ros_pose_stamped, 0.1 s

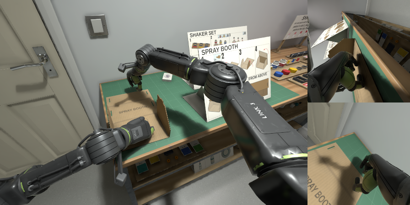R 675 -90 42, -6 -4 -100, 92 38 -7, 18, tips 16 24 107, 17 70 107, 6 44 74, -10 40 66, -22 39 60. L 438 -56 3, 72 1 -70, -5 100 -3, 16, tips 15 -25 105, 17 -68 106, 6 -44 74, -10 -40 66, -22 -39 60. Base. Head -16 41. Camera 102 -23 442, 72 -21 -66, -28 -96 0
right_pose: {position: {x: 0.6750, y: -0.0902, z: 0.0416}, orientation: {x: -0.554, y: -0.832, z: 0.033, w: 0.015}}
right_gripper: {position: 0.0184}
right_thumb: {thumb_x: 0.0164, thumb_y: 0.0236, thumb_z: 0.1067}
right_index: {index_x: 0.0168, index_y: 0.0704, index_z: 0.1074}
right_middle: {middle_x: 0.0062, middle_y: 0.0436, middle_z: 0.0744}
right_ring: {ring_x: -0.0098, ring_y: 0.0403, ring_z: 0.0659}
right_little: {little_x: -0.0215, little_y: 0.0391, little_z: 0.0596}
left_pose: {position: {x: 0.4378, y: -0.0560, z: 0.0029}, orientation: {x: -0.027, y: 0.921, z: -0.004, w: 0.389}}
left_gripper: {position: 0.0155}
left_thumb: {thumb_x: 0.0154, thumb_y: -0.0254, thumb_z: 0.1052}
left_index: {index_x: 0.0172, index_y: -0.0682, index_z: 0.1065}
left_middle: {middle_x: 0.0063, middle_y: -0.0437, middle_z: 0.0742}
left_ring: {ring_x: -0.0099, ring_y: -0.0403, ring_z: 0.0661}
left_little: {little_x: -0.0216, little_y: -0.0392, little_z: 0.0598}
base: {forward: 0.0000, left: 0.0000, turn_left: 0.000}
head: {pan: -0.282, tilt: 0.714}

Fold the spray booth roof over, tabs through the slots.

right_pose: {position: {x: 0.6945, y: -0.0901, z: 0.0193}, orientation: {x: -0.586, y: -0.809, z: 0.036, w: 0.025}}
right_gripper: {position: 0.0185}
right_thumb: {thumb_x: 0.0162, thumb_y: 0.0235, thumb_z: 0.1067}
right_index: {index_x: 0.0166, index_y: 0.0705, index_z: 0.1075}
right_middle: {middle_x: 0.0062, middle_y: 0.0436, middle_z: 0.0740}
right_ring: {ring_x: -0.0099, ring_y: 0.0406, ring_z: 0.0658}
right_little: {little_x: -0.0213, little_y: 0.0391, little_z: 0.0597}
left_pose: {position: {x: 0.4380, y: -0.0546, z: -0.0062}, orientation: {x: -0.025, y: 0.923, z: 0.001, w: 0.385}}
left_gripper: {position: 0.0227}
left_thumb: {thumb_x: 0.0184, thumb_y: -0.0204, thumb_z: 0.1082}
left_index: {index_x: 0.0162, index_y: -0.0732, index_z: 0.1094}
left_middle: {middle_x: 0.0066, middle_y: -0.0438, middle_z: 0.0742}
left_ring: {ring_x: -0.0095, ring_y: -0.0397, ring_z: 0.0655}
left_little: {little_x: -0.0214, little_y: -0.0391, little_z: 0.0598}
head: {pan: -0.281, tilt: 0.714}
